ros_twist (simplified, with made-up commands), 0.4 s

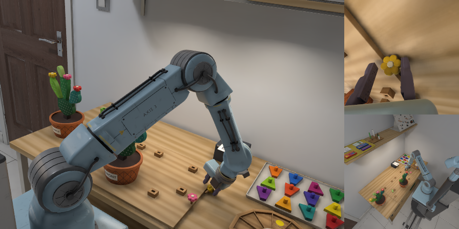R 525 -212 778, 13 30 -95, -31 -89 -32, 43. Camera -291 -461 1439, 79 44 -42, 52 -85 10

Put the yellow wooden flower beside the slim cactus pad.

twist: {linear: {x: 0.001, y: 0.001, z: 0.000}, angular: {x: 0.00, y: 0.00, z: 0.00}}
gripper: {position: 0.022}
